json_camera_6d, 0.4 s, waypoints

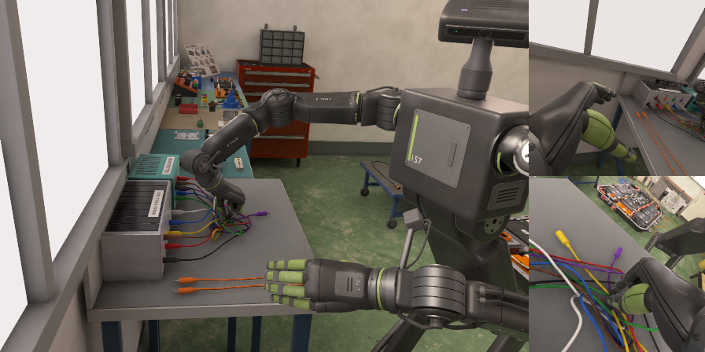R -107 119 1273, -12 87 48, 92 -9 39, 0, tips 17 39 125, 19 53 126, 7 44 66, -10 40 59, -21 40 54. L 66 164 729, -38 19 91, 92 18 34, 96, tips 15 12 123, 21 -106 124, 4 -106 125, -13 -107 122, -28 -104 102. Base. Camera 602, 6 -93 -36
{"right": {"position": [-0.107, 0.119, 1.273], "rotation": [-0.383, -0.484, 0.787, 0.916, -0.092, 0.390], "gripper": 0.000, "thumb": [0.017, 0.039, 0.125], "index": [0.019, 0.053, 0.126], "middle": [0.007, 0.044, 0.066], "ring": [-0.010, 0.040, 0.059], "little": [-0.021, 0.040, 0.054]}, "left": {"position": [0.066, 0.164, 0.729], "rotation": [0.094, -0.965, 0.246, 0.922, 0.177, 0.344], "gripper": 0.096, "thumb": [0.015, 0.012, 0.123], "index": [0.021, -0.106, 0.124], "middle": [0.004, -0.106, 0.125], "ring": [-0.013, -0.107, 0.122], "little": [-0.028, -0.104, 0.102]}, "base": [0.000, 0.000, 0.000]}

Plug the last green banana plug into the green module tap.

{"right": {"position": [-0.093, 0.117, 1.246], "rotation": [-0.433, -0.443, 0.785, 0.896, -0.113, 0.430], "gripper": 0.000, "thumb": [0.017, 0.058, 0.119], "index": [0.019, 0.036, 0.119], "middle": [0.007, 0.045, 0.063], "ring": [-0.010, 0.041, 0.057], "little": [-0.021, 0.042, 0.051]}, "left": {"position": [0.066, 0.164, 0.729], "rotation": [0.093, -0.964, 0.247, 0.922, 0.177, 0.343], "gripper": 0.096, "thumb": [0.015, 0.012, 0.123], "index": [0.021, -0.106, 0.124], "middle": [0.004, -0.106, 0.125], "ring": [-0.013, -0.107, 0.122], "little": [-0.028, -0.104, 0.102]}, "base": [0.000, 0.000, 0.000]}
